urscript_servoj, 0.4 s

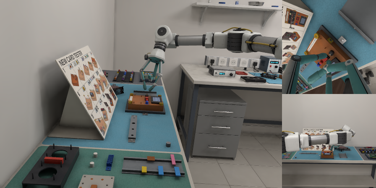R joints 98 65 -100 55 -55 82 -35, 638 -444 77, 14 48 -87, -91 -28 -30, 32, tips 0 -13 199, -36 -21 140, -12 7 200. Torso joints 291. Base. Camera 486 633 398, 16 -94 -31, -98 -19 6
servoj([1.7049, 1.1319, -1.7474, 0.9537, -0.9563, 1.4342, -0.6117])
rq_move(208)
set_thumb([0.000, -0.013, 0.199])
set_index([-0.036, -0.021, 0.140])
set_middle([-0.012, 0.007, 0.200])
set_torso([0.291])
set_base([0.000, 0.000, 0.0000])

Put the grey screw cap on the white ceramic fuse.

servoj([1.7299, 1.1380, -1.7424, 0.9814, -0.9763, 1.4477, -0.5979])
rq_move(221)
set_thumb([0.000, -0.018, 0.199])
set_index([-0.002, -0.001, 0.186])
set_middle([-0.015, 0.009, 0.200])
set_base([0.000, 0.000, 0.0001])
